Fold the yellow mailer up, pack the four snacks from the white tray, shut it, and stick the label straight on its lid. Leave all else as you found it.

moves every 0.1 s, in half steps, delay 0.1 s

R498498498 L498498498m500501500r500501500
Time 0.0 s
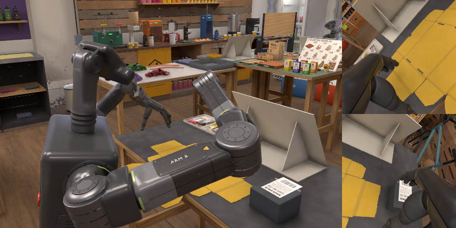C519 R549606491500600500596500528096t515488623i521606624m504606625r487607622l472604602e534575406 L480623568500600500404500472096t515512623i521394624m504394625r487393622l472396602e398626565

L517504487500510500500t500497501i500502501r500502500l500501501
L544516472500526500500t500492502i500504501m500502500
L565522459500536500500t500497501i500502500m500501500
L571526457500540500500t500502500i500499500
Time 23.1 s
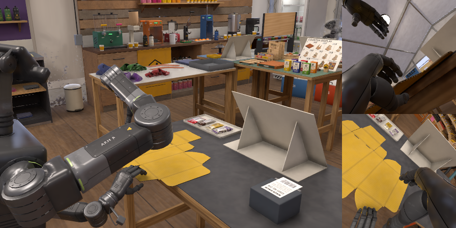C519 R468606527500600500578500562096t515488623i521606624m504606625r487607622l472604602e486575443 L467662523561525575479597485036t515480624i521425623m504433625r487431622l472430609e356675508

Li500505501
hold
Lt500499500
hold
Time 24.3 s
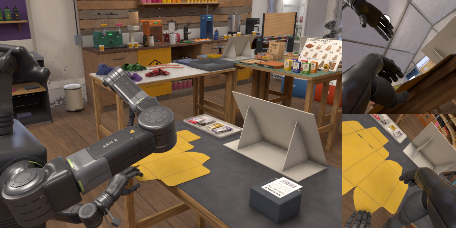C519 R471607524500600500571500570096t515490624i521604625m504605625r488605622l472603603e490577438 L462660518562525575479597485030t515476625i521431625m503431625r488430621l472428610e353676507

R537510466500462500500 L482456497496504501500
R537512466500462500500 L488438512495508503500t500503500i500497500m501497500r500497500l500498500
R537510466502462500500 L494424529493510503500t500508500i500492500m501492500r500492500l500492500e494488533
R537510466502460500500 L504416545491512504500t500513500i500487500m500487500r500487500l501488500e506484546
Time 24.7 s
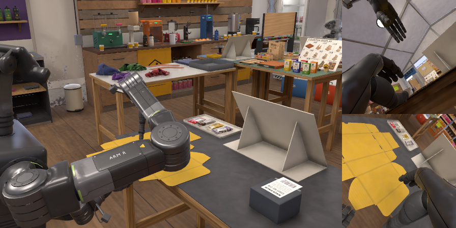C519 R479609517500600500549500587096t515490624i521602625m504605625r488605622l472603603e498583426 L458652516564528572477596483031t515476625i521430625m504430625r488430621l472428610e348675507

R537510466502460500500 L517418562491512504500t500512500i500488500m500488500r500488500l500488499e516478556
R537510466502462500500 L525422574491512504500e525472564
R539510467502462500500 L527424581491512502500l500497500e529464573
R537510466500462498500 L529426581491512502500
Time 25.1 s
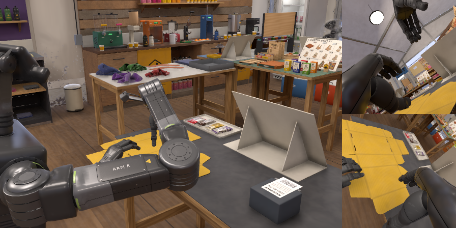C519 R487612511499600502523498597096t515490624i521602625m504605625r488605622l472603603e502590414 L461636528568535564472594479058t515489625i521417625m504416625r488416621l472414609e351671518

R537510466500462498500 L529426581491512504500
R537508466500462500500 L526430576491512504500
R537510466502462500500 L515454550
R535510468502460500500 L505480519
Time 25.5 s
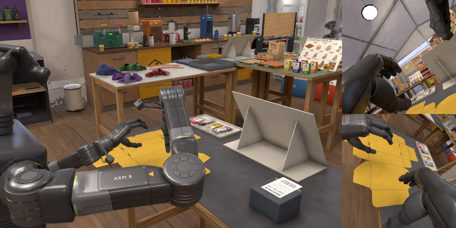C519 R495614504499600502495498600096t515490624i521602625m504605625r487605622l472603603e504595407 L468622544573541555467591476060t515491625i521416625m504416625r488415621l472413609e357661534

R535510466500460500500
R537510466500460500500
R537510466502462498500
R534510470502464498500
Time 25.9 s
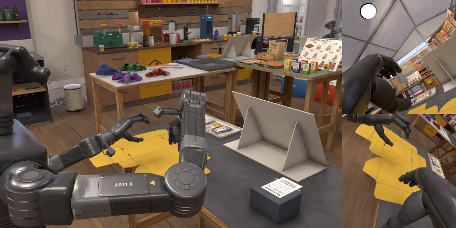C519 R502617497498600503468497595096t515490624i521602625m504605625r487605622l472603603e504599404 L468620547573541555467591475060t515491625i521416625m504416625r488415621l472413609e358659537

R520504479500476500500
hold
R498498500
hold
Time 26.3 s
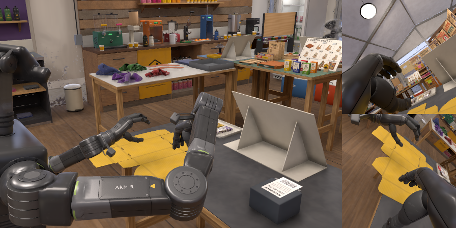C519 R507618493498600503452496587096t515490624i521602625m504605625r487605622l472603603e504601403 L468620547573541555467591475060t515491625i521416625m504416625r488415621l472413609e358659537

hold
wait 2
R496496497 L498500500
hold
hold
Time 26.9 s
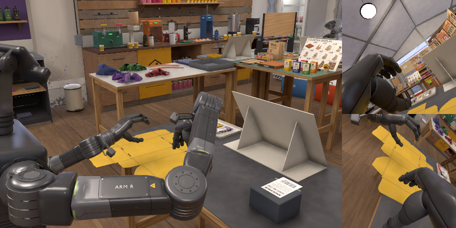C519 R507618493498600503452496587096t515490624i521602625m504605625r487605622l472603603e504600404 L468620547573541555467591475060t515491625i521416625m504416625r488415621l472413609e358659536

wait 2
L498494498500502498500
L501488494501504494500
L505476487500510490500
L506466477499514484500e503494507
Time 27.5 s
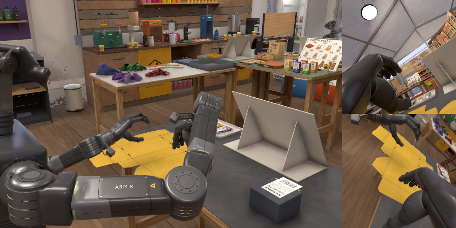C519 R507618493498600503452496588096t515490624i521602625m504605625r487605622l472603603e504600404 L469619546575539553469592476060t515491625i521416625m504416625r488415621l472413609e358659536

L508454469500520478500e504490511
Re500492498 L508446459501526474500e504490511
L508440447501532472500e506488513
L504434434503540472500e505486515
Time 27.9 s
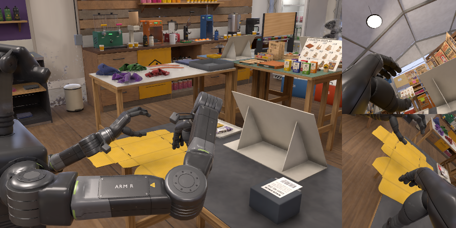C519 R507618493498600503452497588096t515490624i521602625m504605625r487605622l472603603e504600403 L471609539588526540481596480060t515491625i521416625m504416625r488415621l472413609e358657538

L500430423504546470500e507484516
L496432412503554472500e509482518
L491438398504560476500e511480518
L485446387507566483500e513478519
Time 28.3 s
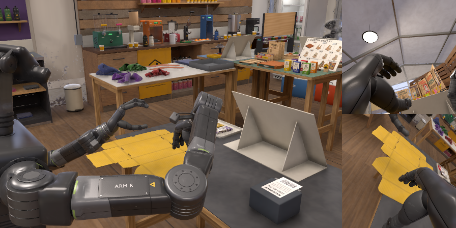C519 R507618493498600503452496588096t515490624i521602625m504605625r487605622l472603603e504599403 L472594521599507508494599487060t515491625i521416625m504416625r488415621l472413609e360654542

L476456379510570490500e515474519
L469472376515572499500e518472522
L464490377520572510500e520470522
L462508381525570519500e525466521
